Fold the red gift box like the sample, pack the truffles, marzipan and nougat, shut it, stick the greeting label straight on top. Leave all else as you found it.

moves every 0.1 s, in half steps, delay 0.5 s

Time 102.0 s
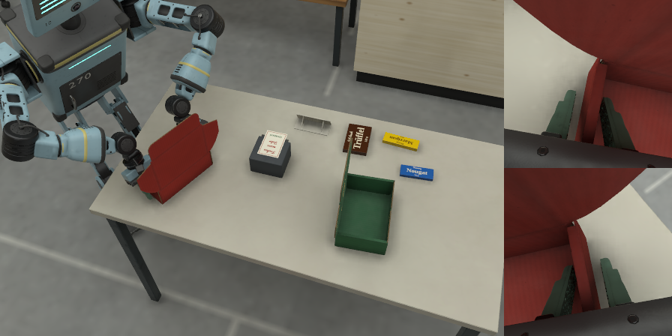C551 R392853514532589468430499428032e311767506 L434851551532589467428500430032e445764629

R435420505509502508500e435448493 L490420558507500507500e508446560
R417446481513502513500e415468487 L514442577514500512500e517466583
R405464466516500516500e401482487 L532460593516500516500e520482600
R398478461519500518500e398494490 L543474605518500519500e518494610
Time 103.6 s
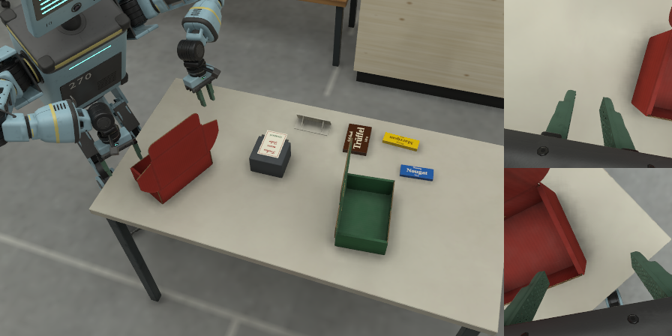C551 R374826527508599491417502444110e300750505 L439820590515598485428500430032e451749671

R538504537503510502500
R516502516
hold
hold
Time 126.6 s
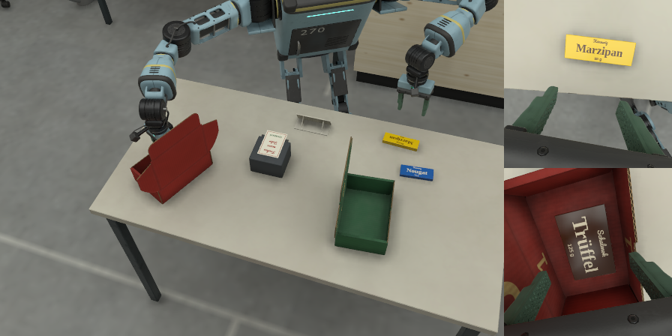C551 R405832541500600500430500571099e418769616 L618830572502599488421509561074e672753627

L485526483507566497500
L485526483506566499500
L484526484507564500500
L486524486506560502500e481514482
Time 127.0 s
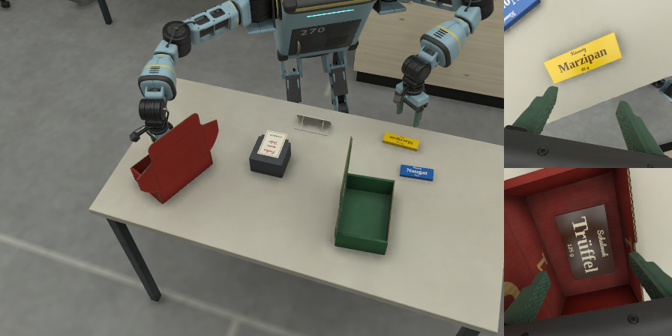C551 R405832541500600500430500571099e418769616 L614836569502600492462508592074e667757621

L491518489504546501500
L494512494503530499500
L495506497500514500500
hold
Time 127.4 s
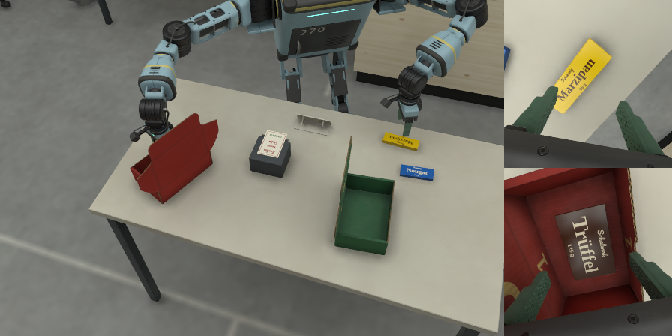C551 R405832541500600500430500571099e418769616 L611842565501600497510503599074e663762616

L500500500500500500500
hold
L501502498
L503510495
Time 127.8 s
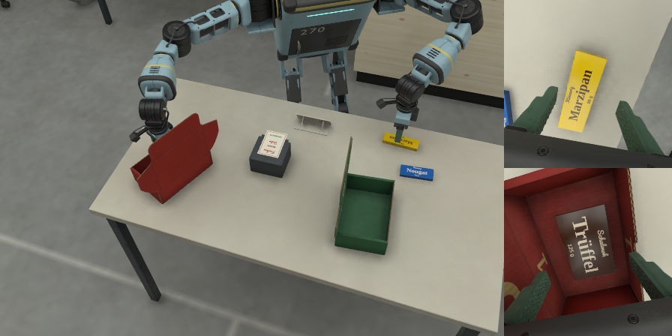C551 R405832541500600500430500571099e418769616 L609846563500600500538500592074e660763614

L507520490500502500500
L508532488
L508538488500502500500
L504532493
L504522498
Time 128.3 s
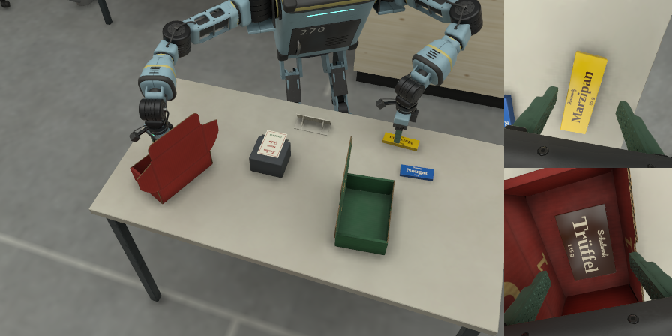C551 R405832541500600500430500571099e418769616 L609846562500600500540500592074e660764614

L501510498
hold
hold
L500500500500500500465
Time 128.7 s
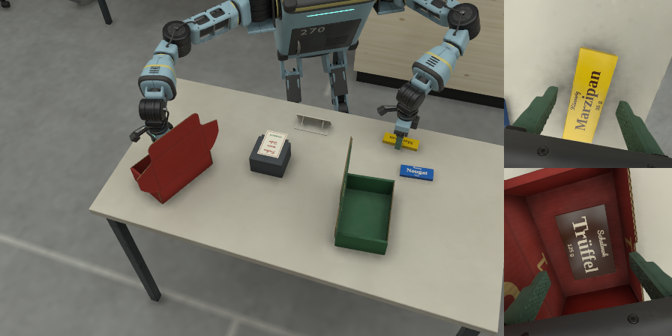C551 R405832540500600500430500571099e418769616 L610854560500600500541500591074e659768612

hold
hold
hold
hold
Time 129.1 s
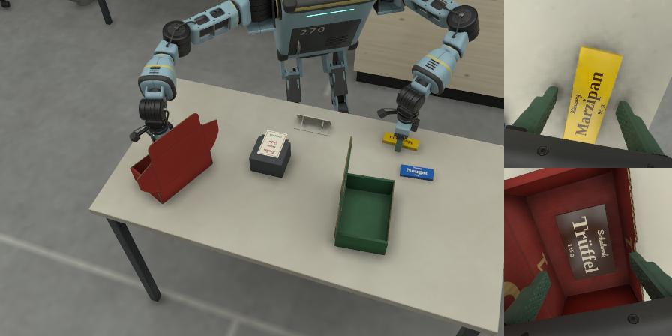C551 R405832541500600500430500571099e418769616 L611855560500600500541500591074e658769612

hold
R500482500500496500500 L500482500
R500458500500492500500 L500466500
R500426500500486500500 L500458500
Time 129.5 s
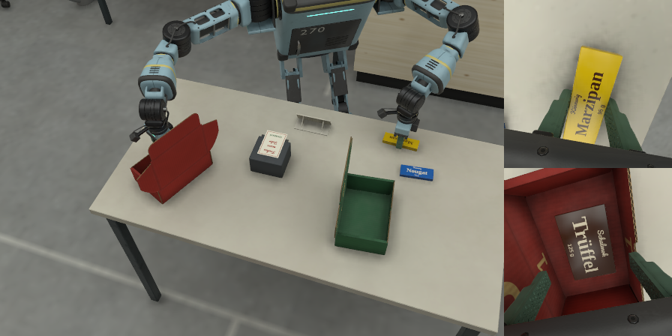C551 R405832541500600500430500571099e418769616 L611855560500600500541500591042e658769612

R500402500500480500500 L500462500
R500386500500476500500 L500474500
R502382501500476500500
R502380501500476500500e520450484
R502382501500474500500e528444480
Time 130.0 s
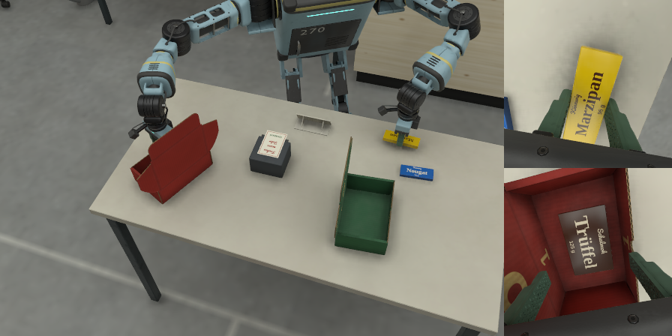C551 R405824541500600500426500567099e418766617 L611849560500600500541500591042e659766613

R509384504500474500500
R522394510500474500500
R550428519500474500500
R577464529502476501500
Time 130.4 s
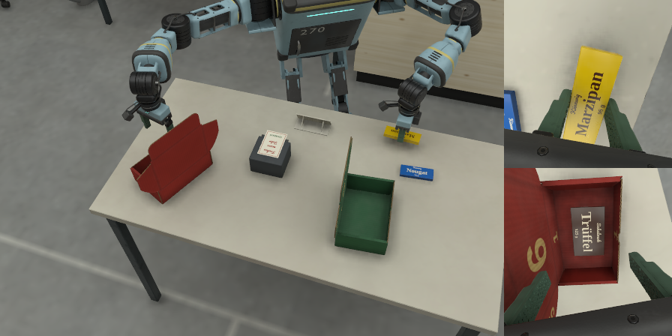C551 R405802540500600500416500554099e419761616 L611846560500600500541500591042e660765614

R597488538502476501500
R608496543501476498500
R613500544501476498500
R615502543501476498500e489502517
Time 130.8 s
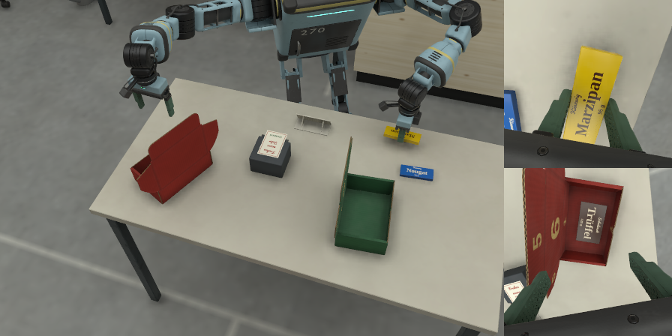C551 R410776542500600499406500535099e424749614 L611846560500600500541500591042e660765614

R615502543501476498500e495496511
R614502545501476498500e502492501
R614502545501476498500
R615502543501476498500
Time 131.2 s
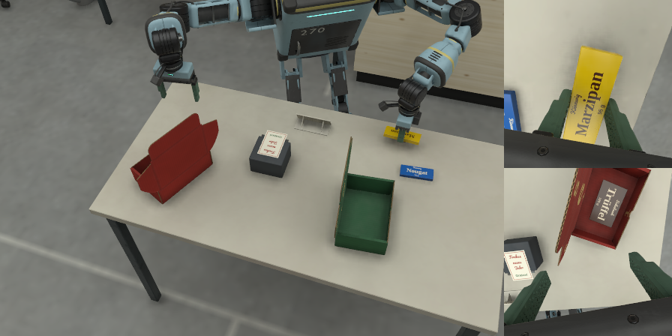C551 R432775551499600500401499517099e419751621 L611846560500600500541500591042e660765614

R615502543501476498500
R615502543501476498500
R613512544501476498500e529476474
R603526540501474498478e528478476
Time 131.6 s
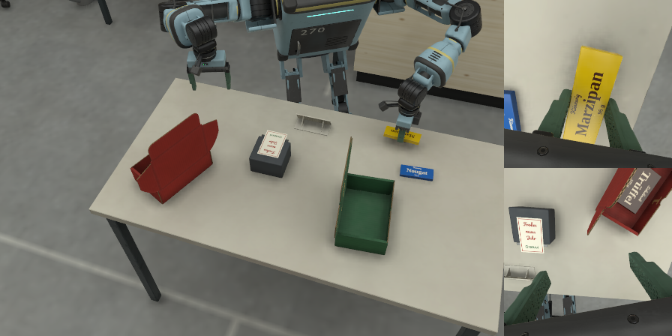C551 R454775560499600500400499501099e418750622 L611846560500600500541500591042e660765614

R572556526501474498500
R539586514501476498500
R514608504501476498500
R504616501499476497500
